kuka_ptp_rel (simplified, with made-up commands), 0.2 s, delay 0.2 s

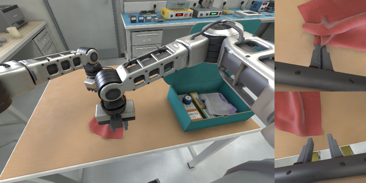R joints 90 20 -103 114 85 -78 103, 330 -22 68, 0 0 -100, -13 -99 0, 34. L joints 83 4 -100 50 98 -77 -85, 538 15 37, -7 -9 -99, -77 64 0, 2. Torso joints 390. Base. Head -17 46. Camera 117 -24 465, 67 -21 -72, -30 -96 0

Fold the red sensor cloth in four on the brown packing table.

R: PTP_REL {A1 -2.22, A2 -1.36, A3 -1.23, A4 -2.41, A5 -1.90, A6 1.05, A7 1.80}
L: GRIP(0.0)
